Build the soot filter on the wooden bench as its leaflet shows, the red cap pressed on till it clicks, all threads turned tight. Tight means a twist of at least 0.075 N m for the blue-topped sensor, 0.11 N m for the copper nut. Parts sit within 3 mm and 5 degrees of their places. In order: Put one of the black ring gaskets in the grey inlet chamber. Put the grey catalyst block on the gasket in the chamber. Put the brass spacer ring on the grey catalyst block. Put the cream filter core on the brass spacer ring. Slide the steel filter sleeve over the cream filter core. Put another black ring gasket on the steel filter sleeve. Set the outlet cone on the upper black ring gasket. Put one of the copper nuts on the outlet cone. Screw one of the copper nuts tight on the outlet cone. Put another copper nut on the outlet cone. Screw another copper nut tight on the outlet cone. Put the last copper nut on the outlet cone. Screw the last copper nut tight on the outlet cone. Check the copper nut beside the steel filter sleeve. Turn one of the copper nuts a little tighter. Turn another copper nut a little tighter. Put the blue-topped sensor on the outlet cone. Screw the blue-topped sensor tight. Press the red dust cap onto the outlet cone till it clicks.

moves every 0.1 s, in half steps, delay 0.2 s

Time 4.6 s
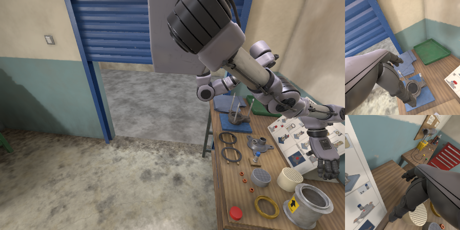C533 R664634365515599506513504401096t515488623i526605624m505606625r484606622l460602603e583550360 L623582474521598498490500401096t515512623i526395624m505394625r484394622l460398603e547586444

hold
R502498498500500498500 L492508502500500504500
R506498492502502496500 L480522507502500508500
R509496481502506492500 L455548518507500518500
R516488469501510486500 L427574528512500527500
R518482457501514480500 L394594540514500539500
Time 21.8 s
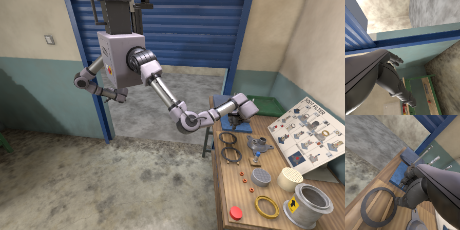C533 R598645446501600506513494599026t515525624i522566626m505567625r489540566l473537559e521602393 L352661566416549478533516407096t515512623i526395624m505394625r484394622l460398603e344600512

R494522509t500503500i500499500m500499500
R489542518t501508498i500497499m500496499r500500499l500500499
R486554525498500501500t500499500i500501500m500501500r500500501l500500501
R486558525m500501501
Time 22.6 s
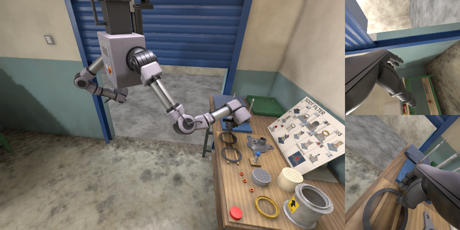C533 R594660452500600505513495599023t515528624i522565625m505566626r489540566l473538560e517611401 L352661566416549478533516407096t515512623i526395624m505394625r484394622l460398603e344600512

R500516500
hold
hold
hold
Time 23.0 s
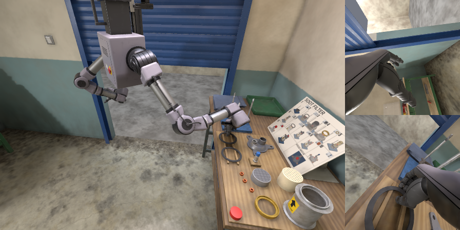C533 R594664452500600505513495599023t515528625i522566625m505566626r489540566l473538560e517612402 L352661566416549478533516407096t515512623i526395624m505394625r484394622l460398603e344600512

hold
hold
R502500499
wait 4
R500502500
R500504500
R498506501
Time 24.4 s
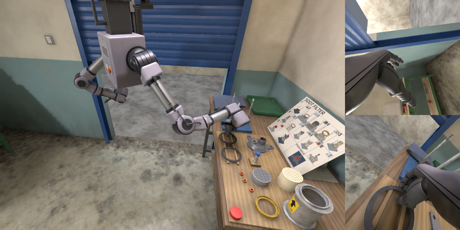C533 R594664452500600505513495599023t515528625i522566625m505566626r489540566l473538560e517612403 L352661566416549478533516407096t515512623i526395624m505394625r484394622l460398603e344600512

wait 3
R499496498
R497494500502498499500
R498494501
hold
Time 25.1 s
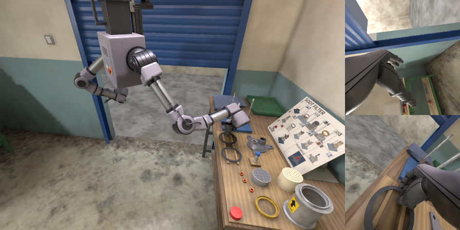C533 R594664452500600505513495599023t515528625i522566625m505566626r489540566l473538560e517612402 L352661566416549478533516407096t515512623i526395624m505394625r484394622l460398603e344600512

hold
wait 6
Rt500504500i500499501m500496500
Rt500506500i500497501m500494500
Ri500496500m500494500
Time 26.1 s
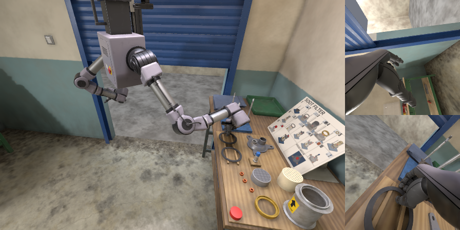C533 R594663452501600506512494599022t515528625i522566625m505566626r489540566l473538560e517612402 L352661566416549478533516407096t515512623i526395624m505394625r484394622l460398603e344600512

Rt500505500i499494500m500494500
Rt500505500i499494500m500494500
Rt500505500i499495500m500494500
Rt500505500i499494500
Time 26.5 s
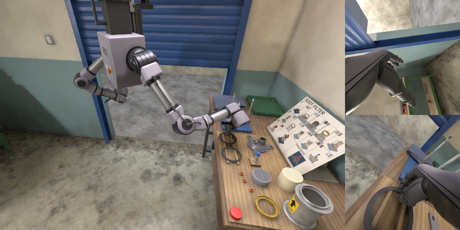C533 R594663452501600506512494599010t515535625i522561626m505558626r489540566l473538560e517612402 L352661566416549478533516407096t515512623i526395624m505394625r484394622l460398603e344600512

Rt500502499i500498499m500498499
Rt501511496i500495498m500494497r500500499l500500499
Rt502519492i499491496m500490494r500500497l500500497
Rt502525490i499488496m500488494
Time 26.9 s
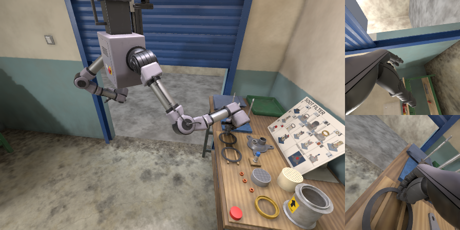C533 R594663453501600506512494599006t515535625i521557626m505555626r489540566l473538560e517612402 L352661566416549478533516407096t515512623i526395624m505394625r484394622l460398603e344600512

Rt502523490i499488495r500500497
Rm500488494r500500497l500500498
Rl500500498
Rr500500497l500500498
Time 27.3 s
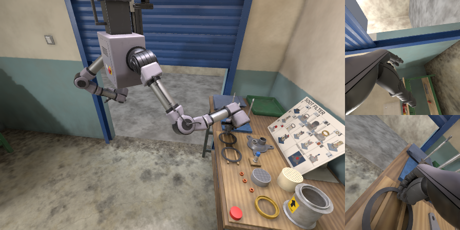C533 R594663452501600506512494599003t515538624i521556626m505555626r489540563l473538557e517612402 L352661566416549478533516407096t515512623i526395624m505394625r484394622l460398603e344600512

Rt502522491l500500498
Rr500501497l500501498
R498484501
R498454501r500501498l500501498
R500424500
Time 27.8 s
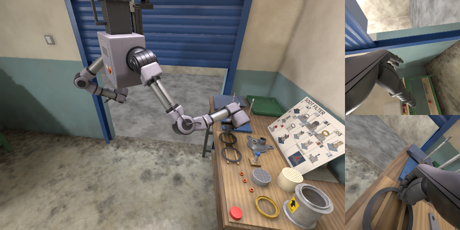C533 R594663452501600506512494599003t515538624i521556625m505555626r489540559l473538554e517612402 L352661566416549478533516407096t515512623i526395624m505394625r484394622l460398603e344600512

R500406497
R500400497r500501499l500501499
R500398500
R502394503
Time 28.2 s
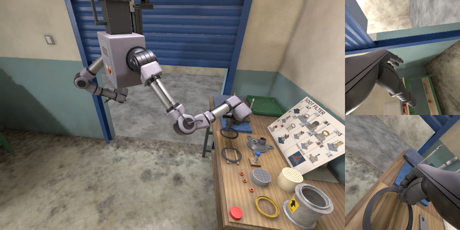C533 R594649453501600505512494599003t515538624i521556625m505555626r488541557l472539552e518607396 L352661566416549478533516407096t515512623i526395624m505394625r484394622l460398603e344600512

R507398510500500500500
R518400524502504499500
R530404543504512499500
R543408563507518500500
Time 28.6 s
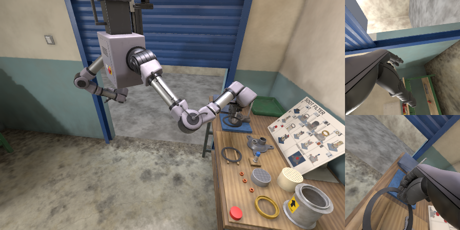C533 R595626454502600505513495599003t515538624i521556625m505555626r488542556l472540551e525597391 L352661566416549478533516407096t515512623i526395624m505394625r484394622l460398603e344600512

R555420579507522500500
R563438593509524498500
R569458601508526497500
R571486604509528496500
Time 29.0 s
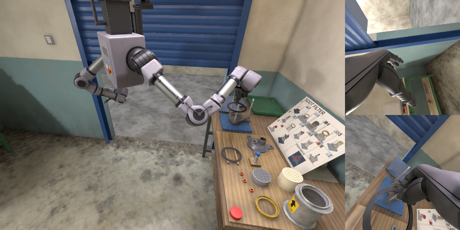C533 R604608467503599510525490596003t515538624i521556625m505555626r488542556l472540551e535599413 L352661566416549478533516407096t515512623i526395624m505394625r484394622l460398603e344600512

R571512607509528496500
R564540595506526495500
R551564577504522495500
R536584551504514495500
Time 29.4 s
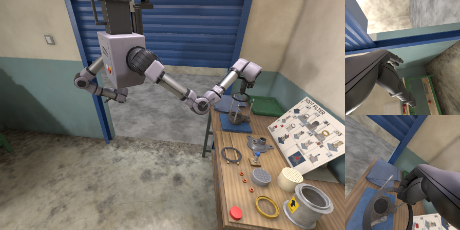C533 R619606489507598516543483589003t515538624i521556625m505555626r488542556l472540551e539600440 L352661566416549478533516407096t515512623i526395624m505394625r484394622l460398603e344600512

R519598528
R508602507
R503606500499502498500
R500598500
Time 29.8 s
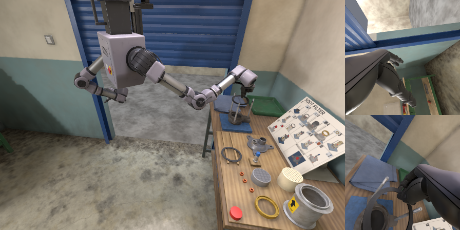C533 R625622499510598517550480585003t515538624i521556625m505555626r488542556l472540551e536603447 L352661566416549478533516407096t515512623i526395624m505394625r484394622l460398603e344600512

R500580500
R500554497
R500526497
hold
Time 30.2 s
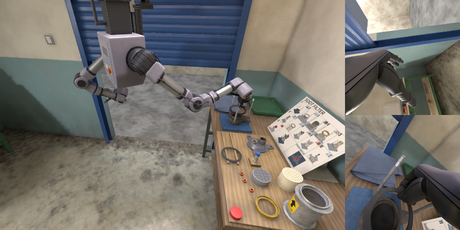C533 R625639499510598517550480584003t515538624i521556625m505555626r488542556l472540551e533606448 L352661566416549478533516407096t515512623i526395624m505394625r484394622l460398603e344600512

hold
hold
R500502500499500498500
R500506503
R501508504498500497500
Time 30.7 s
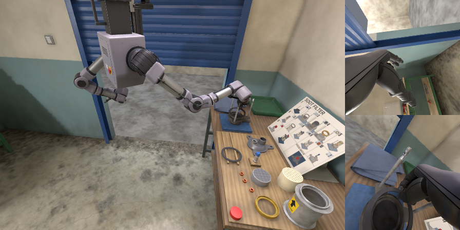C533 R625642498510598517550480584003t515538624i521556625m505555626r488542556l472540551e533607448 L352661566416549478533516407096t515512623i526395624m505394625r484394622l460398603e344600512

R504510505496502498500
R502510503
R501510502
R500508500
